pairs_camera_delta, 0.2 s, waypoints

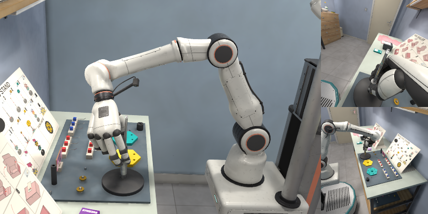R -121 164 1130, 26 90 36, -3 38 -92, 12, tips 22 49 176, 34 82 178, 9 84 177, -14 61 79, -31 59 72. Base. Camera 721, 9 -91 -40

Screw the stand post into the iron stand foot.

position x=+0 y=+1 z=+1 rotation rx=-1.5 ry=+15.7 rz=+7.9 grip=-11 thumb thumb_x=+1 thumb_y=+16 thumb_z=-5 index index_x=-2 index_y=-9 index_z=-3 middle middle_x=+0 middle_y=-8 middle_z=-4 ring ring_x=+0 ring_y=+0 ring_z=+0 little little_x=+1 little_y=+0 little_z=+1 | base forward=+0 left=+0 turn_left=+0.0
